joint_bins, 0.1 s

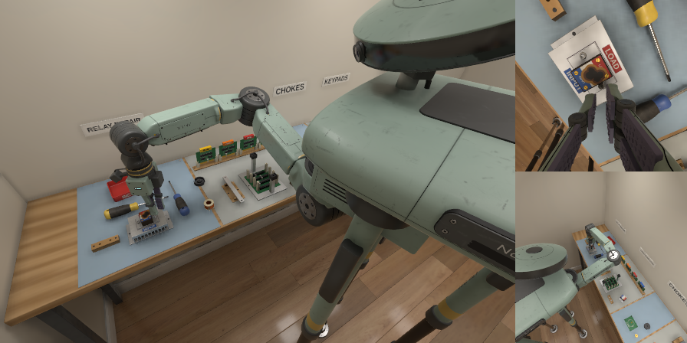R joints 18 107 -86 104 -73 90 42, 620 282 82, 0 0 -100, 71 -71 1, 12. Torso joints 593. Base. Camera 66 419 637, 53 -56 -64, -71 -70 3

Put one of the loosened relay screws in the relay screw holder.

128 127 127 128 127 127 128 26 128 128 128 128
